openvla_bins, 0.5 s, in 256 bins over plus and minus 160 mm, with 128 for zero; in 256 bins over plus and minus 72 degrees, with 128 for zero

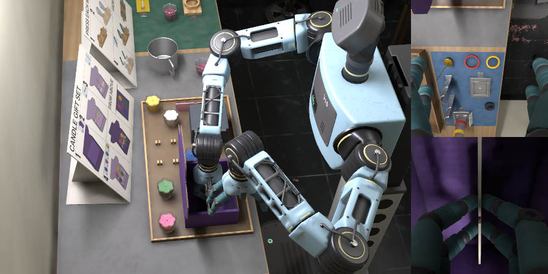R 4 163 1929, -2 62 78, -99 8 -9, 0, tips 19 -7 131, 19 8 131, -19 8 131, -19 -8 131. L 79 165 1600, -3 62 78, 99 -7 9, 112, tips 19 66 131, 19 -66 131, -19 -66 131, -19 66 131. Base. Camera 1663, 2 -62 -79

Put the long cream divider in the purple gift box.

128 128 128 128 128 128 40 128 119 129 128 136 129 128 136 129 128 120 129 128 128 128 128 128 128 255 128 128 128 128 128 128 128 128 128 128 128 128 128 128 128
